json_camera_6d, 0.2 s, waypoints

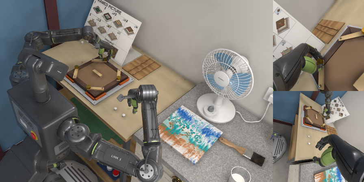R -17 76 1342, -8 71 70, -27 -69 67, 31, tips 15 24 124, 23 70 125, 6 70 125, -10 41 66, -21 39 59. L -191 -201 1795, -9 72 69, -89 25 -38, 17, tips 16 -30 124, 24 -61 126, 6 -63 125, -9 -40 61, -21 -39 55. Base. Camera 1191, 8 -71 -70
{"right": {"position": [-0.017, 0.076, 1.342], "rotation": [-0.959, 0.138, -0.247, -0.272, -0.689, 0.671], "gripper": 0.031, "thumb": [0.015, 0.024, 0.124], "index": [0.023, 0.070, 0.125], "middle": [0.006, 0.070, 0.125], "ring": [-0.010, 0.041, 0.066], "little": [-0.021, 0.039, 0.059]}, "left": {"position": [-0.191, -0.201, 1.795], "rotation": [0.444, 0.653, -0.614, -0.891, 0.249, -0.379], "gripper": 0.017, "thumb": [0.016, -0.030, 0.124], "index": [0.024, -0.061, 0.126], "middle": [0.006, -0.063, 0.125], "ring": [-0.009, -0.040, 0.061], "little": [-0.021, -0.039, 0.055]}, "base": [0.000, 0.000, 0.000]}

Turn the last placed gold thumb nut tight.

{"right": {"position": [-0.017, 0.077, 1.342], "rotation": [-0.959, 0.138, -0.247, -0.272, -0.689, 0.672], "gripper": 0.031, "thumb": [0.015, 0.024, 0.124], "index": [0.024, 0.070, 0.125], "middle": [0.006, 0.070, 0.126], "ring": [-0.010, 0.041, 0.066], "little": [-0.022, 0.039, 0.059]}, "left": {"position": [-0.191, -0.202, 1.796], "rotation": [0.072, 0.698, -0.712, -0.993, -0.013, -0.113], "gripper": 0.001, "thumb": [0.016, -0.042, 0.121], "index": [0.023, -0.054, 0.124], "middle": [0.006, -0.058, 0.123], "ring": [-0.010, -0.041, 0.058], "little": [-0.021, -0.039, 0.053]}, "base": [0.000, 0.000, 0.000]}
